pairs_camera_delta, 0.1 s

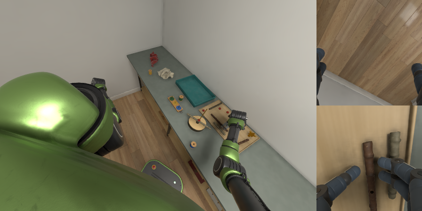R 556 171 870, -3 58 82, -87 38 -30, 26, tips 0 -22 146, 12 21 146, -12 21 146. L -485 8 943, 0 57 82, -53 70 -48, 126, tips 0 75 145, 12 -74 147, -12 -74 147. Base. Camera 856, 0 -56 -83

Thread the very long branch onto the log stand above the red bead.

R: position x=-1 y=+7 z=+10 rotation rx=+0.0 ry=+0.2 rz=+0.3 grip=-1 thumb thumb_x=+0 thumb_y=+2 thumb_z=+0 index index_x=+0 index_y=-2 index_z=+0 middle middle_x=+0 middle_y=-2 middle_z=+0 | L: position x=+0 y=+0 z=+0 rotation rx=+0.1 ry=+0.0 rz=+0.0 | base forward=+0 left=+0 turn_left=+0.0
